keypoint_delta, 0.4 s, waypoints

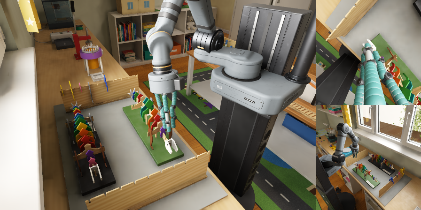R 39 498 605, 12 97 -23, -90 1 -44, 20. Base. Camera 710, 0 56 83, 100 0 0

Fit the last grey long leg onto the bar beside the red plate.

R499467501501500501501501501 B500500500
